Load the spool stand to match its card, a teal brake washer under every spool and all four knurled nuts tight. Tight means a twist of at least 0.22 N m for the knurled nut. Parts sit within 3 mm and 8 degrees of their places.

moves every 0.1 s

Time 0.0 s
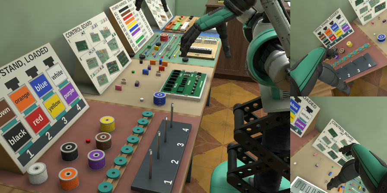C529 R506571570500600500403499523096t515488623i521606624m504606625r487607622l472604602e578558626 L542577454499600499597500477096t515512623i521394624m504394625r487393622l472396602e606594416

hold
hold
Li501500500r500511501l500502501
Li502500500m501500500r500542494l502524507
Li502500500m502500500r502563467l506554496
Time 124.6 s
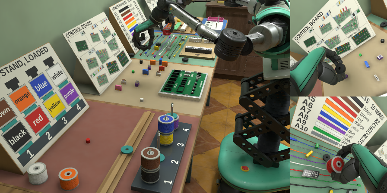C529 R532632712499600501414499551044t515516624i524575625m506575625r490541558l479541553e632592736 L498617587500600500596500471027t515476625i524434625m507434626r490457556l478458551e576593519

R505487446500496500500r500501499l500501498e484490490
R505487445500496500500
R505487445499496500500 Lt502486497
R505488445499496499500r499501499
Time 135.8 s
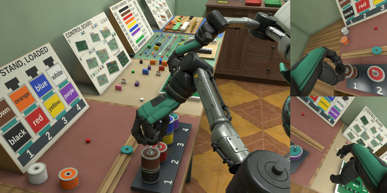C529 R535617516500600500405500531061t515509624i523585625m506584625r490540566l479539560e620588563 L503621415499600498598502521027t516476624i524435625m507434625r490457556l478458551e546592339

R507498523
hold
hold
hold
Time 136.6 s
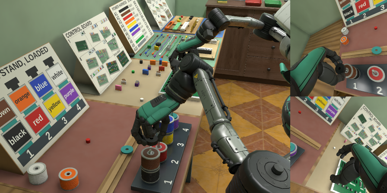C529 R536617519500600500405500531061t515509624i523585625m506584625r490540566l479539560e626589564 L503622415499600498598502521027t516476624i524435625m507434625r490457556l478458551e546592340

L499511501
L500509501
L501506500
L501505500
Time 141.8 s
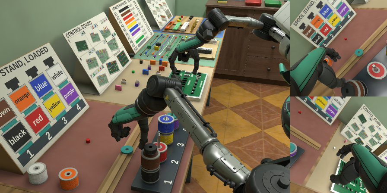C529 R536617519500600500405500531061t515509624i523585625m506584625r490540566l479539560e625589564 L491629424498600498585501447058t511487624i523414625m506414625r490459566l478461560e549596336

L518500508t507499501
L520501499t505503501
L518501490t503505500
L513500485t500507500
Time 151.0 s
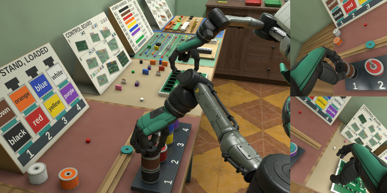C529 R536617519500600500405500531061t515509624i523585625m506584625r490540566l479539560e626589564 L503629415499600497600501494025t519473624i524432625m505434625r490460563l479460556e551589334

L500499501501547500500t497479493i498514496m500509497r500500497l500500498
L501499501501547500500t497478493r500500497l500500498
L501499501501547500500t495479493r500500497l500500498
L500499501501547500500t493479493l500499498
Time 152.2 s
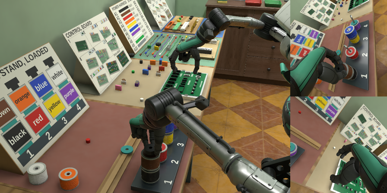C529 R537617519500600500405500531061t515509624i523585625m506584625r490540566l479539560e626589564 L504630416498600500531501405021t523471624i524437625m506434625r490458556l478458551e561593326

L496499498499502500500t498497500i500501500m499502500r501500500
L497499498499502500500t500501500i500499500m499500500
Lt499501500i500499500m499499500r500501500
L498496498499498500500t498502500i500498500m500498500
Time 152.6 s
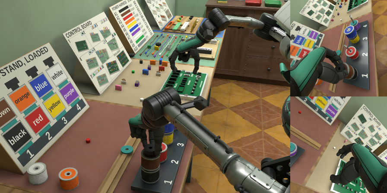C529 R536617519500600500405500531061t515509624i523585625m506584625r490540566l479539560e626589564 L503629416498600500530500405025t526473624i524435625m505432625r491459556l478458551e560593327

L498486499499496500500t497502500i500498500m500497500
L498477502500494500500t495507500i500492500m500493500r500501502l500501501
L494477511500489500500t493513500i499486500m501488500r500501504l501503503e491490507
L490484519499485500500t494515500i500484500m501486500l501502505
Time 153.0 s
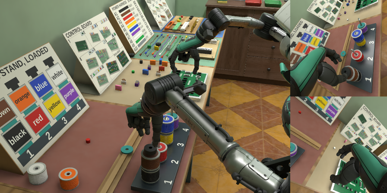C529 R536617519500600500405500531061t515509624i523585625m506584625r490540566l479539560e626589564 L501621418498600500542501409046t519484624i524423625m506422625r491460559l479461553e558591328

L487494524499483500500t495510500r500500506l500501503
L486503527500482500500t497505500i500495500l500500502
L485505528500482501500r500500504l500500502
L485505528500482501500
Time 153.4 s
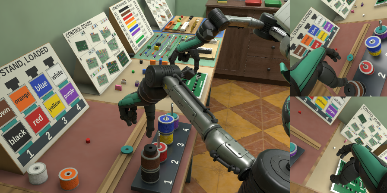C529 R536617519500600500405500531061t515509624i523585625m506584625r490540566l479539560e626588564 L495621430498600499564500423061t516491624i524415625m506415625r491460565l478461557e550589336

L485507527500482501500r499500502l500500502
L486511526500482501500e481495524
L488518523500482500500l500500502e483495524
L489522519500482500500e485501522
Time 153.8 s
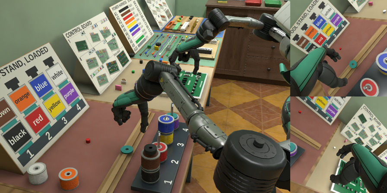C529 R536617519500600500405500531061t515509624i523585625m506584625r490540566l479539560e625589564 L489627441499600498582500443061t516491624i524415625m506415625r490460566l478461559e542587346

L491524517500482501500e487504520
L492527515500482501500e487505522
L492527515500483501500
L493524513500485501500l501500500
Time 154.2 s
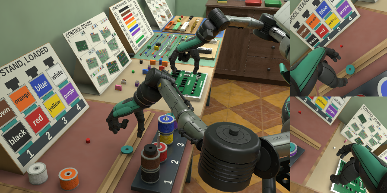C529 R536617519500600500405500531061t515509624i523585625m506584625r490540566l479539560e625589564 L486638447498600498594501466061t516491624i524415625m506415625r490460566l478461559e536589356

L497513507500491500500
hold
hold
hold
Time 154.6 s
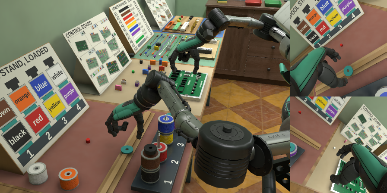C529 R536617519500600500405500531061t515509624i523585625m506584625r490540566l479539560e625589564 L485640448498600499596501471061t516491624i524415625m506415625r490460566l479461559e534590359

L500500500
hold
L499500500
hold
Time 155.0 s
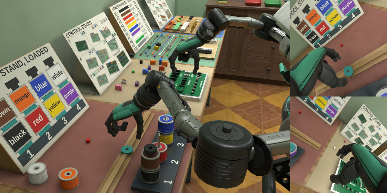C529 R536617519500600500405500531061t515509624i523585625m506584625r490540566l479539560e625589564 L485640448498600498596501471061t516491624i524415625m506415625r490460566l479461559e534590359

hold
L501511500t499499500i500501500m500501500
L501522500t499495500i500505500m500505500
L500528500t500495500
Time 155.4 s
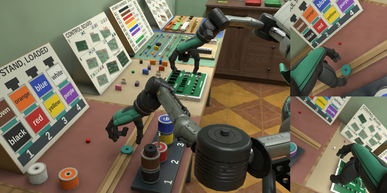C529 R536617519500600500405500531061t515509624i523585625m506584625r490540566l479539560e625589564 L485646448498600498596501471055t515489624i524418625m506418625r490460566l479461559e534592359

L500527501500500501500t500495500i500505500m500505500
L501521500t500496500i500505500m500505500
L501514500t500496500i500505500m500505500e500502501
L500507500500500500500t500496500i500505500m500505500
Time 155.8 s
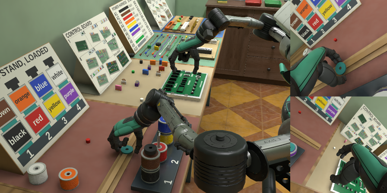C529 R536617519500600500405500531061t515509624i523585625m506584625r490540566l479539560e626589564 L485655448497600498596502471044t515484625i524424625m506424625r490460566l479461559e534595360

L500501500t500496500i500505500m500505500
Lt500496500i500505500m500505500
Lt500496500i500505500m500505500
Lt500496500i500505500m500505500
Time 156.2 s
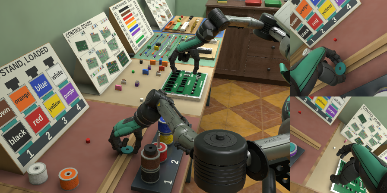C529 R536617519500600500405500531061t515509624i523585625m506584625r490540566l479539560e626589564 L485655448498600498596502471035t515480625i524430626m506430626r490460566l479461559e534595360

L500497500t500499500i500501500m500501500
L500487500t500494499i500502499m500502499r500500499
L501474499t501488498i499504499m500504498r500500497l500500498
L506461497t501486497i499506499m500506498l501500497
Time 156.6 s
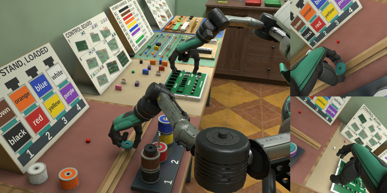C529 R536617519500600500405500531061t515509624i523585625m506584625r490540566l479539560e626589564 L485647448498600498596502471033t515479625i524430625m506430625r490460565l479461558e534593360

L512454495r500500497
L518452492t501486497i499508498m500507498r500500497l501499497e507479488
L524454489r500500497
L531462485r500500497l500500498
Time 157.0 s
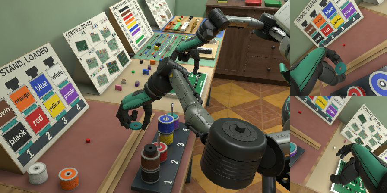C529 R536617519500600500405500531061t515509624i523585625m506584625r490540566l479539560e626589564 L494628444497600498596502471032t515478624i524431625m506431625r490460561l479460555e537586355

L537472483r500499497l500500498
L539484482
L536493484r500499497l500499498
L522499490
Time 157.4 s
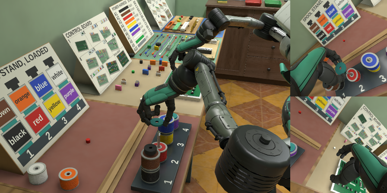C529 R536617519500600500405500531061t515509624i523585625m506584625r490540566l479539560e626589564 L509622437497600499596503471032t515478624i524431625m506431625r490459558l479460552e542584346

L508500496
Lt500489498i499507499m500505499r500499499l500499499
Lt500491499i500506499
L500501500r500499499
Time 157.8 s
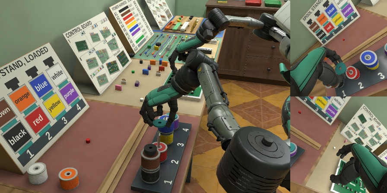C529 R536617519500600500405500531061t515509624i523585625m506584625r490540566l479539560e626589564 L510622437497600498596502471033t515479625i524431626m506431626r490458557l478459551e543584345

L500509500r500499499
L499517500t501489498i499505499e500503499
L499516500
L499509500
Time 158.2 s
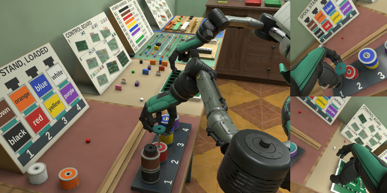C529 R536617519500600500405500531061t515509624i523585625m506584625r490540566l479539560e625589564 L509628437498600498596502471033t515479625i524431626m506431626r490458556l478458551e543585345

L500505499
L501504499
L501503500
L500503500
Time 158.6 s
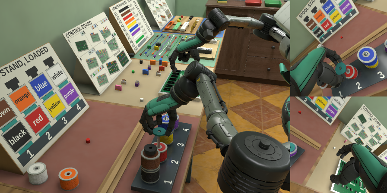C529 R536617519500600500405500531061t515509624i523585625m506584625r490540566l479539560e625589564 L509630437498600498596502471033t515479625i524431626m506431626r490457556l478458551e543586345

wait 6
L501499500
hold
hold
hold
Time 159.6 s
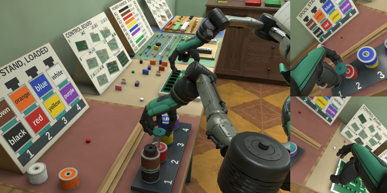C529 R536617519500600500405500531061t515509624i523585625m506584625r490540566l479539560e625589564 L509630437498600498596502471033t515479625i524431626m506431626r490457556l478458551e543586344

L500504500
L500510500
L501519500
L501524500
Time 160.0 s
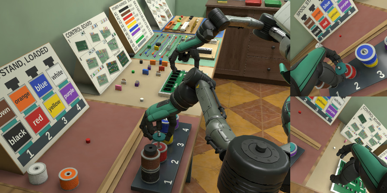C529 R536617519500600500405500531061t515509624i523585625m506584625r490540566l479539560e625589564 L509636437498600498596502471033t515479625i524431626m506431626r490457556l478458551e543588344

L500520499
L500512499t501489498i499506499
L501505500t501490498
L501502500
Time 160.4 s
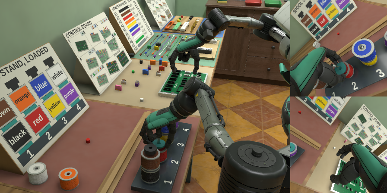C529 R536617519500600500405500531061t515509624i523585625m506584625r490540566l479539560e625589564 L509640437498600498596502471033t515479625i524431626m506431626r490457556l478458551e543590344

hold
hold
L500499500500501500500t501493499i499505499m500504499
L500499500500502500500t500498500i500502500m500501500
L500499500500500500500t500501500i500499500m500499500
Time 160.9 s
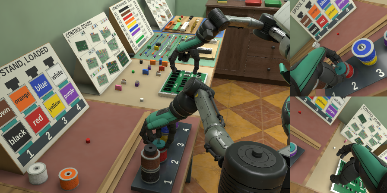C529 R536617519500600500405500531061t515509624i523585625m506584625r490540566l479539560e625589564 L509641437498600498595502469034t516479625i524430626m506431626r490457556l478458551e543591344

Lt500501500i500498500m500499500
L500498500500499501500t500501500i500498500m500498500
L500494500t500502500i500498500m500497500
L501484500t500505500i500493500m500494500r500501501l500501501e501491500
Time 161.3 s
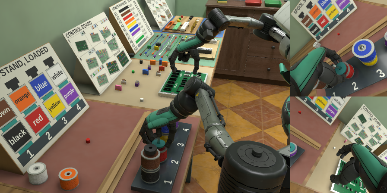C529 R536617519500600500405500531061t515509624i523585625m506584625r490540566l479539560e625589564 L509640437497600498596502471038t515481625i524428626m506428626r490457556l478458551e543590344

L499473500t500510499i500489499m500489499r500503503
L494463498t500514499i500486499m500486499r500502506l501502505
L486461495500500499500t500512500i500488500m500487500l501501504
L471472489t500507500m500492500r500500503
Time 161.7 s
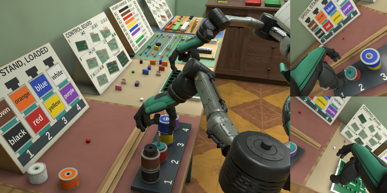C529 R536617519500600500405500531061t515509624i523585625m506584625r490540566l479539560e626589564 L506626436497600498596502471067t515495624i524413625m506413625r490460561l479461555e543585344

L457489484t500502500r500500502l500500502
L451500481r500500502e502501497
L450504481r500500502l500500502
L451508481r500500502l500500502
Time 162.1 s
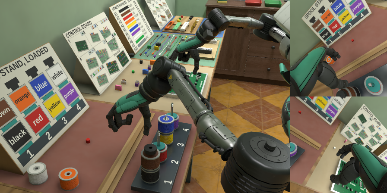C529 R536617519500600500405500531060t515509624i523585625m506584625r490540566l479539560e625589564 L487623428498600498596501471072t515497624i524410626m506410625r490460564l478461557e544586343

L452513482r500500502
L452517482l500500501
L452518482l501500501
L453519482e491503513
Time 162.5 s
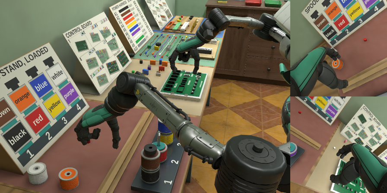C529 R536617519500600500405500531061t515509624i523585625m506584625r490540566l479539560e626589564 L466630421499600498596501471072t515497624i524410626m506409625r490460566l478461559e541589346

L454518482e490504515
L458516484500500501500
L465515486
L478508492
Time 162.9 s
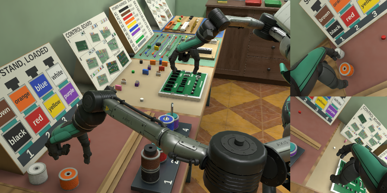C529 R536617519500600500405500531061t515509624i523585625m506584625r490540566l479539560e626589564 L448636414499600498596500470072t515497624i524410626m506409625r490460566l479461559e537591353

hold
hold
hold
L500511501t500496500i500501499m500503500
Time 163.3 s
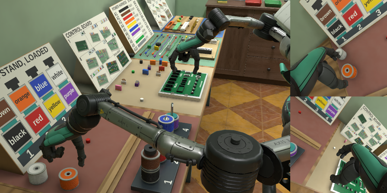C529 R536617519500600500405500531061t515509624i523585625m506584625r490540566l479539560e626589564 L446637413498600498596501470072t515497624i524410626m506409625r490460566l479461559e537592354

L500523501t500494500i500503499m500505500
L500530500t500494500i500504500m500505500
L500529500500499500500t500494500i500506500m500505500
L501523500t500495500i500506500m500505500
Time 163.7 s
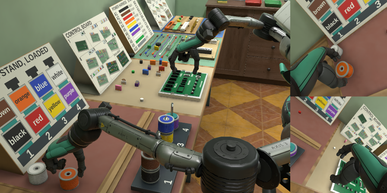C529 R536617519500600500405500531061t515509624i523585625m506584625r490540566l479539560e626589564 L446648414499600498596501471060t515490624i524415625m506415625r490460566l479461559e537596354

L501515500t500496500i500505500m500505500
Lt500496500i500505500m500505500
L500501500t500496500i500505500m500505500
Lt500496500i500505500m500505500
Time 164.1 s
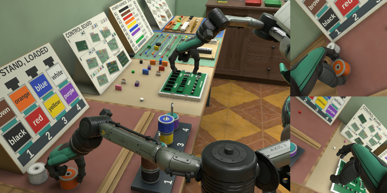C529 R536617519500600500405500531061t515509624i523585625m506584625r490540566l479539560e626589564 L446652414499600498596501471048t515485624i524422625m506422625r490460566l479461559e537597354

L500500500t500501500i500505500m500505500
Lt500499500i499500500m500501499
Lt500493500i499501500m500502499r500500499l500500499
Lt500486499i499503500m500504499r500500497l500500497
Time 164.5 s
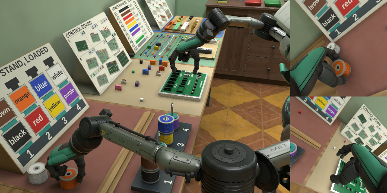C529 R536617519500600500405500531061t515509624i523585625m506584625r490540566l479539560e626589564 L446652414499600498596501471046t515485624i523423625m506423625r490460565l479461559e537597354

L500497500t501486498i500505499m500505499
L500487500t501486498i500507499m500508499r500500497l501500497e499492500
L501474501i500508499m500508498r500500497e501487498
L511464504r500500497l500500498
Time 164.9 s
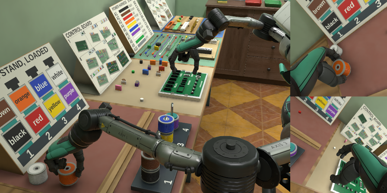C529 R536617519500600500405500531061t515509624i523585625m506584625r490540566l479539560e625589564 L447645414498600498596501471044t515483624i524424625m506423625r490460561l479461555e537595354

L522461508r500500497l500500498
L534466512
L542473515r500499497l500499498
L545478517
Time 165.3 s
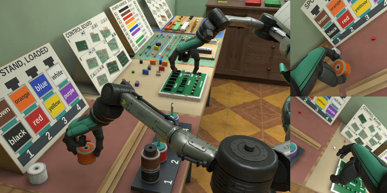C529 R536617519500600500405500531061t515509624i523585625m506584625r490540566l479539560e626589564 L462632419498600498596502471044t515483624i524424625m506424625r491460558l479460553e540590348

L546478518e509490488
L546478518r499499499l500499499e507488492
L547478517
L547478517
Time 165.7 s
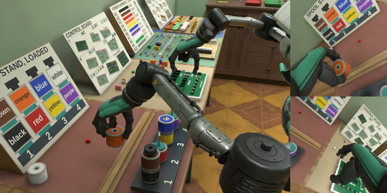C529 R536617519500600500405500531061t515509624i523585625m506584625r490540566l479539560e626589564 L481623426497600498596502472044t515483624i524424625m506424625r490459557l478459552e544586344

L547481518r500498499l500499499
L548487519
L549493519
L546496517
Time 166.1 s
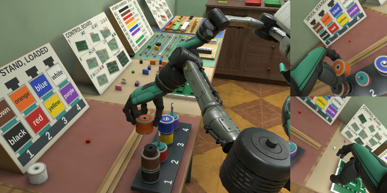C529 R536617519500600500405500531061t515509624i523585625m506584625r490540566l479539560e626589564 L502619434497600498596502472044t515483625i524424625m506424625r490457556l478458551e544584344

L538497514e497493506
L523498508e498494505
Le499497503
hold
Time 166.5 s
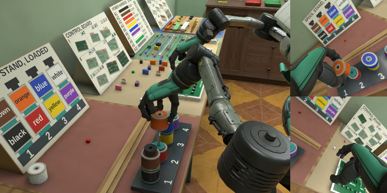C529 R536617519500600500405500531061t515509624i523585625m506584625r490540566l479539560e626589564 L510618437498600498596502472044t515483625i524424625m506424625r490457556l478458551e543582345

L500500500
L500501500
L501505500
L501509500
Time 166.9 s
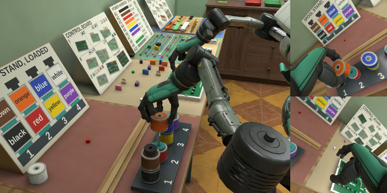C529 R536617519500600500405500531061t515509624i523585625m506584625r490540566l479539560e626589564 L510620437498600498596501471044t515483625i524424625m506424625r490457556l478458551e543582345

L500510500
L500507500
L500505500
L500505500
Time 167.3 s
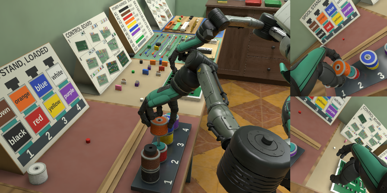C529 R536617519500600500405500531061t515509624i523585625m506584625r490540566l479539560e626589564 L510623437498600498596501471044t515483625i524424625m506424625r490457556l478458551e543584345

L501506500
L501509500
L500520500
L500529500
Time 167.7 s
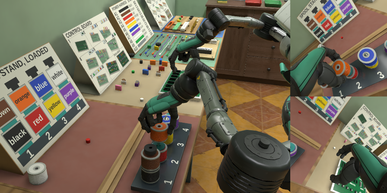C529 R536617519500600500405500531061t515509624i523585625m506584625r490540566l479539560e626589564 L510630437498600498596501471044t515483625i524424625m506424625r490457556l478458551e543586345

L501524500e499507501
L500513500e500501500
L500505500
hold
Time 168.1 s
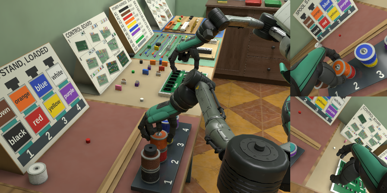C529 R536617519500600500405500531061t515509624i523585625m506584625r490540566l479539560e626589564 L510636437498600498596501471044t515483624i524424625m506424625r490457556l478458551e543588345

hold
hold
hold
hold
R504500512 L501500500499501500500t501492499i499504499m500504499
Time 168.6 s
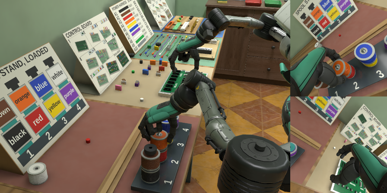C529 R536617520500600500405500530061t515509624i523585625m506584625r490540566l479539560e626589564 L510636437498600498596501471044t515483625i524424625m506424625r490457556l478458551e543588345

R508500525 L500500500499502500500t500499500i500501500m500501500
R512499536 L500499500500500500500t500501500i500499500m500499500
R514499542 L501497500t500501500i500498500m500498500
R514499542 L501486500500499501500t500501500i500498500m500498500
